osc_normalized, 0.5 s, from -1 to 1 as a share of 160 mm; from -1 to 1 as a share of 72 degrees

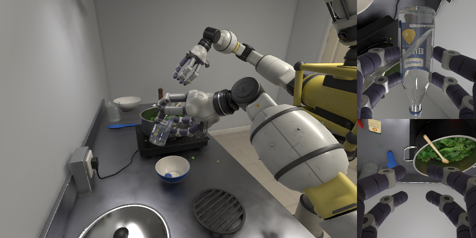R 790 -380 356, 59 23 -77, -37 93 0, 39, tips 30 -32 235, 29 32 234, -29 32 235, -29 -32 234. L 854 89 260, 77 -49 -42, 61 36 70, 56, tips 30 41 234, 29 -41 233, -29 -42 233, -29 41 234. Camera 804 741 526, 0 -93 -37, -100 0 -1

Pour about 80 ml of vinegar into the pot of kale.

[-0.052, -0.647, 0.030, 0.007, -0.009, -0.043, 0.61, 0.000, 0.000, 0.000, 0.000, 0.000, 0.000, 0.000, 0.000, 0.000, 0.000, 0.000, 0.000, 0.426, -0.490, -0.003, 0.219, -0.054, -0.082, 0.58, 0.000, 0.000, 0.000, 0.000, 0.000, 0.000, 0.000, 0.000, 0.000, 0.000, 0.000, 0.000]
